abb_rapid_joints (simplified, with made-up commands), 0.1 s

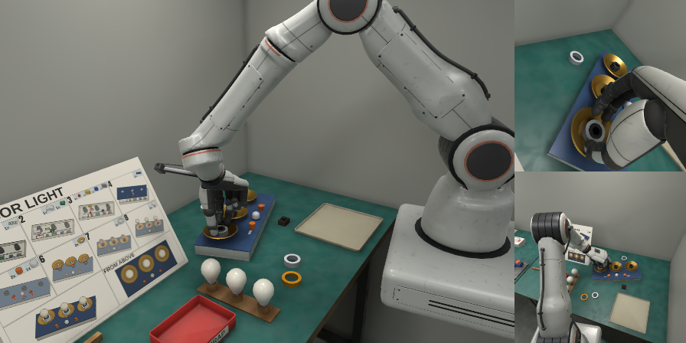R joints -11 38 102 -66 62 110, 636 -21 66, 0 0 -100, 17 -99 0, 45, tips 21 33 176, 34 99 178, 9 100 178, -14 57 94, -31 56 84. Torso joints 576. Base. Camera 151 775 594, 39 -84 -37, -91 -41 -1
MoveAbsJ [-11.3,38.4,102.0,-65.7,61.8,110.4], v10, fine, tool0;
g_MoveTo 45.0;
Set_thumb [21.3,33.3,176.3];
Set_index [33.7,99.2,177.6];
Set_middle [9.2,100.0,178.1];
Set_ring [-13.9,57.4,93.8];
Set_little [-30.7,55.5,84.4];
Set_torso [576.1];
Set_base [0.0,0.0,0.0];

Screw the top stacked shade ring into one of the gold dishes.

MoveAbsJ [-9.3,32.7,112.9,-77.8,42.9,110.5], v500, fine, tool0;
g_MoveTo 37.7;
Set_thumb [21.3,37.3,176.3];
Set_index [33.8,96.2,177.6];
Set_middle [9.2,94.6,177.8];
Set_ring [-14.0,57.5,93.4];
Set_little [-30.5,55.9,84.2];
Set_base [-0.1,0.0,0.0];
